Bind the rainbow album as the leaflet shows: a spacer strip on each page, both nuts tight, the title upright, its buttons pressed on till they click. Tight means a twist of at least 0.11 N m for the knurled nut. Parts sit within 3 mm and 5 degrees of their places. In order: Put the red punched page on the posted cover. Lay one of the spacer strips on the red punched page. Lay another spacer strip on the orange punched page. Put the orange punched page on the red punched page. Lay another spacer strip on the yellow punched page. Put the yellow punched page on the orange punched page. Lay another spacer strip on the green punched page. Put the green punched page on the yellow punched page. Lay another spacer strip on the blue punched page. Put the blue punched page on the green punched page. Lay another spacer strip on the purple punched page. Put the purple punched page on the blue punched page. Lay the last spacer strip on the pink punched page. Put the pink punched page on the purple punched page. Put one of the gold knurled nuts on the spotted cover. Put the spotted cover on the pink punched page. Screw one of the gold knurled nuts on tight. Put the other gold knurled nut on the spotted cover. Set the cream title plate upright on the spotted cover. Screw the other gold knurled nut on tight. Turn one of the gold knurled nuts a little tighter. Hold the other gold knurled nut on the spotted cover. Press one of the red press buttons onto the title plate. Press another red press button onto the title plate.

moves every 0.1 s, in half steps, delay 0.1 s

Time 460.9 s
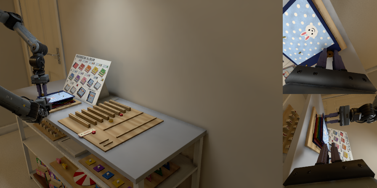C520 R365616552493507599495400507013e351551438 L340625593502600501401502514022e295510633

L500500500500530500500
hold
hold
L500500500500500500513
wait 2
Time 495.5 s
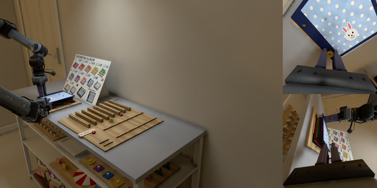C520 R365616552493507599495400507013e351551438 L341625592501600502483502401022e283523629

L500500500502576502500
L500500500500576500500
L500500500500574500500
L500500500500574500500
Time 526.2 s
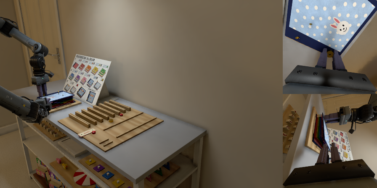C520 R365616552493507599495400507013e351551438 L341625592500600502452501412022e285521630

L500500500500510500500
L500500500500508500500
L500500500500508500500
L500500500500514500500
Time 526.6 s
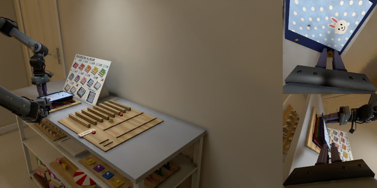C520 R365616552493507599495400507013e351551438 L340625592500600502447501415022e285521630

L500500500500522500500
L500500500500524500500
L500500500500524500500
L500500500500522500500
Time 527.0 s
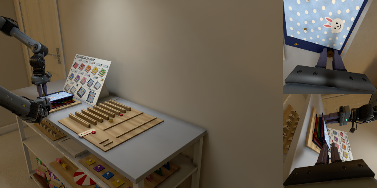C520 R365616552493507599495400507013e351551438 L340625592500600501433501426022e286520631

L500502500500522500500
L500502500500524500500
L500500500500524500500
L500500500500492500500
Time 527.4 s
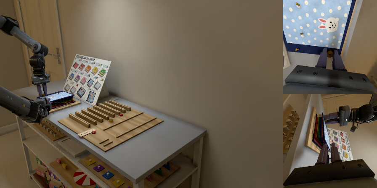C520 R365616552493507599495400507013e351551438 L340625592501600501422501438022e287518631

hold
hold
hold
hold
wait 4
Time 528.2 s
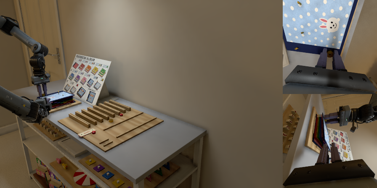C520 R365616552493507599495400507013e351551438 L340625592501600501427501432022e287519631

hold
L500500500500504500500
L500500500500508500500
L500500500500510500500
L500500500500510500500
hold
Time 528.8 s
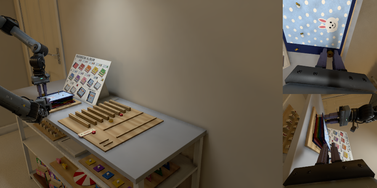C520 R365616552493507599495400507013e351551438 L340625592501600501423501436022e287518631

L500500500500504500500
L500500500500504500500
L500500500500506500500
hold
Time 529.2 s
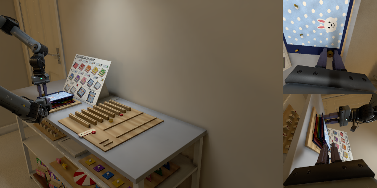C520 R365616552493507599495400507013e351551438 L340625593501600501422501438022e287518631

L500500500500504500500
L500500500500504500500
L500500500500504500500
L500500500500504500500
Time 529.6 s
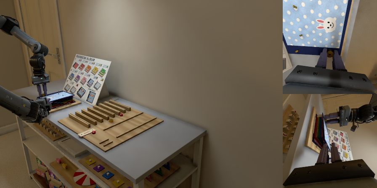C520 R365616552493507599495400507013e351551438 L340625593501600501420501440022e287518631

L500500500500504500500
L500500500500504500500
L500500500500506500500
L500500500500508500500
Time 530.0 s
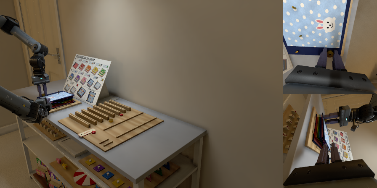C520 R365616552493507599495400507013e351551438 L340625593501600501419501442022e287518631

L500500498500510500500
L500500498500510500500
L500500498500510500500
L500500498500510500500
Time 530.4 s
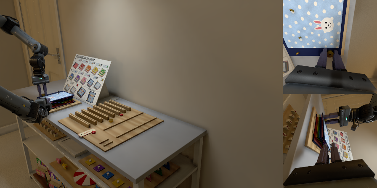C520 R365616552493507599495400507013e351551438 L340625593501600501415501447022e288517631

L500500500500496500500
hold
hold
hold
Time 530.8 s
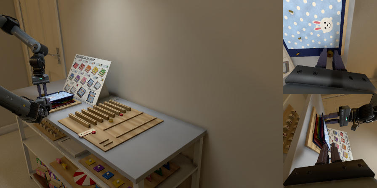C520 R365616552493507599495400507013e351551438 L340625592501600501415501447022e288517631

L500500500500500500500
L500500500500500500518
hold
hold
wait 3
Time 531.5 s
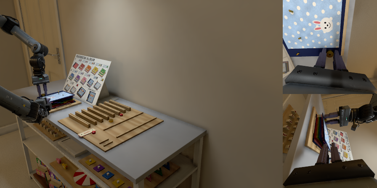C520 R365616552493507599495400507013e351551438 L340625592501600501416501446039e288518631

hold
hold
R500492500499494494505 L500490500
R502484498497488488500 L498478500
R504478496495484484500 L500472502500496500500
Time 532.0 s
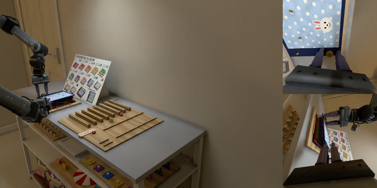C520 R364615552491508599493401507013e352551438 L340624592501600501416501447040e288517632

R504474496494482482508 L500472502500492500500
R504472496496480480500 L500474504500488500500
R506472496496478478504 L501476506500482500500
R508472495494478478500 L501480508500476500500
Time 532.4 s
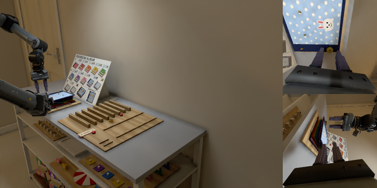C520 R365609551478514596476403509025e362546432 L340617593501600501420502440040e286514634

R505470494494476478500 L501482508500472500500
R505472494494476478500 L499486510500468502500
R508478495494476478504 L501488512500466500500
R508484497494476476500 L501490510500466500500
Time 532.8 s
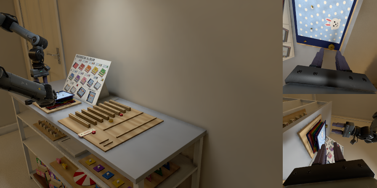C520 R366603550464524590458409507029e373542430 L340614595500600502436501424040e284514635

R508488497494476476500 L501488510500464500500
R508492497494478478500 L501488512500464500500
R508496499494478478500 L499488512500466500500
R506498499494476478500 L499488510500466500500
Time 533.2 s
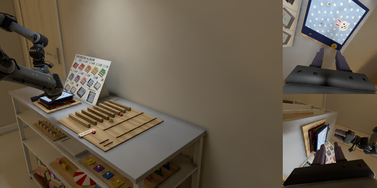C520 R368601549454535582442419502029e383538432 L341611598500600502459502409040e282514636

R508498499494476478503 L501488510500464500500
R510498499494476478500 L501486510500464500500
R508498499494476478504 L499488510500464502500e501488506
R508496499494478476500 L499488510500466500500e507478509
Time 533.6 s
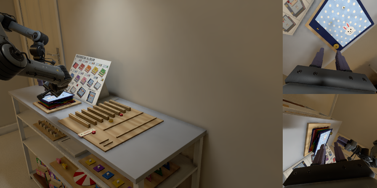C520 R370601548447547570429430493029e392536437 L341608600500600501486501401040e281513636

R508496499494478476505 L503488512500466500500e505474512
R510498497494476478500 L499488512498464500500e501484508
R512498497494476478500 L501488512500464500500e494492504
R510496497494476476500 L501488512500466500500e498488504
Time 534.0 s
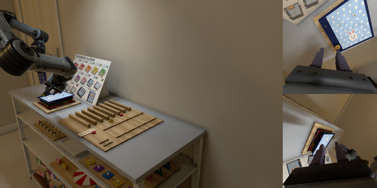C520 R372601548445559559420443483034e398534442 L341605603499600501513501401040e281509638

R510496497494476476500 L501490510500466500500e503480508
R512498499494478478500 L499490510500464500500e501486506
R512496499494478478503 L499488510500464500500
R512496499494476476500 L499490510500466500500
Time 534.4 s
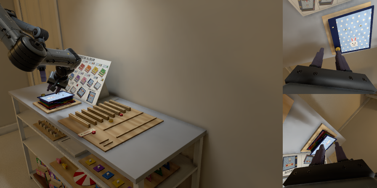C520 R375600547447571546415456470034e404532448 L341603605499600501540501408040e281506640

R512498499494476476504 L501492510500466500500e498492504
R512498499494478478500 L501494510500464500500e500492504
R512496499494478478505 L501494510500464500500e498494502
R512496499494476478500e525486536 L499494508498466500500e503486506
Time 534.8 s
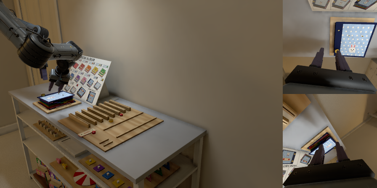C520 R378600546453582534415470456039e408531455 L342601608499600500564501423040e280505640

R514496499494476476500e531478537 L499494510500466500500e504484506
R516496499494478476500e531474537 L501496510500464500500e500494502
R514496497492478479500e529474538 L501496508500464500500
R512496499494476478505e526474540 L499496508500466500500
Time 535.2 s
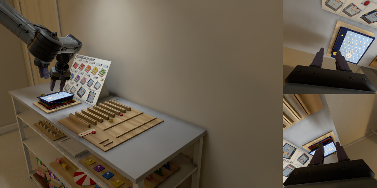C520 R381599546464590522420482443039e415525463 L342600610499600500582501443040e280503641

R514494499494476476503e526474540 L499496510500466500500
R516494499494478476500e524474540 L499496510500464500500
R516494499494478478500e520474542 L499496510500464500500e498494502
R514494499494476478500e518472545 L501496510500466500500e500490502
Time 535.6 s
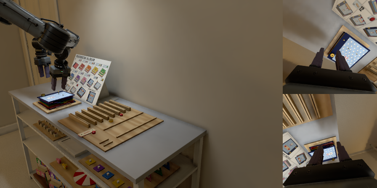C520 R385598545477596513429493430044e420519472 L341599612499600499595501468040e278502642

R514496501494478478500e516472545 L501496512500466500500
R514494501494480478500e514472545 L499496510498464500500
R512494501494480480503e512474543 L499496508498464500500e502484504
R510496501495484484500e509478535 L499496508500466502500e506482505
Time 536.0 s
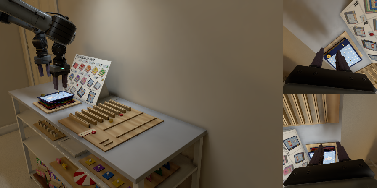C520 R388597545492599506442500419042e423513481 L341598615499600498600501495040e278501642

R510496501497488488500e506482528 L501494508500466500500e500494502
R506498499497492492500e506486520 L501496506500468500500
R500500500497494494500e503488514 L499496508500470500500
Re503494508 L499496508500476500500
